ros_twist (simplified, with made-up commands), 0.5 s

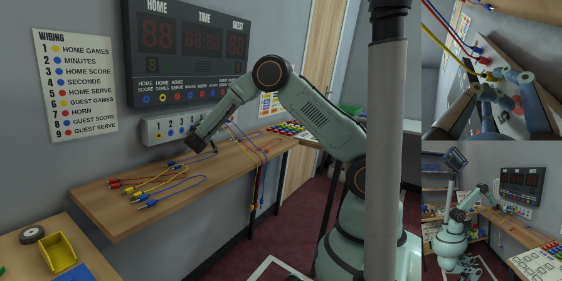R 598 -85 987, 48 -88 0, 88 48 1, 28, tips 0 28 101, 16 1 143, -21 -3 142. Base. Camera -93 719 1262, 62 -72 -32, -74 -67 5

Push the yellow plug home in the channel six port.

twist: {linear: {x: 0.000, y: 0.000, z: 0.000}, angular: {x: 0.00, y: 0.00, z: 0.00}}
gripper: {position: 0.039}
thumb: {thumb_x: 0.000, thumb_y: 0.000, thumb_z: 0.002}
index: {index_x: 0.015, index_y: 0.009, index_z: 0.005}
middle: {middle_x: 0.002, middle_y: 0.022, middle_z: 0.006}
cmd_vel: {linear: {x: 0.000, y: 0.000}, angular: {z: 0.000}}
